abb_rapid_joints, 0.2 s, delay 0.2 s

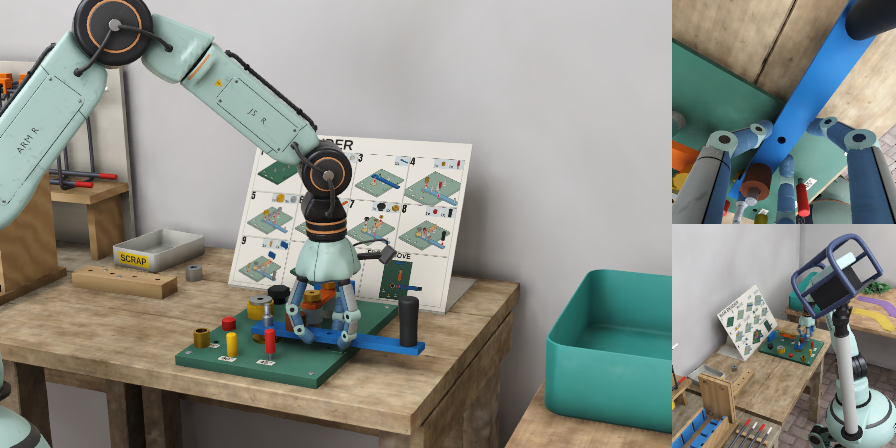R joints 49 26 100 13 46 122, 320 -379 27, 3 -1 -100, -100 -1 -3, 43, tips 0 -22 149, 28 19 147, -27 20 147. Torso joints 164. Base. Camera -929 -970 570, 88 41 -26, 42 -91 -2
MoveAbsJ [48.9,25.7,100.0,12.7,46.4,122.3], vmax, fine, tool0;
g_MoveTo 43.4;
Set_thumb [0.0,-22.0,149.4];
Set_index [27.8,19.4,146.8];
Set_middle [-26.8,19.5,147.0];
Set_torso [164.4];
Set_base [0.0,0.0,0.0];

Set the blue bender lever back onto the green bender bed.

MoveAbsJ [48.8,26.0,100.2,12.8,45.6,122.3], vmax, fine, tool0;
g_MoveTo 28.4;
Set_thumb [0.0,8.5,134.0];
Set_index [16.3,-1.4,139.5];
Set_middle [-17.5,-1.0,140.5];
Set_base [-0.2,-0.2,0.0];
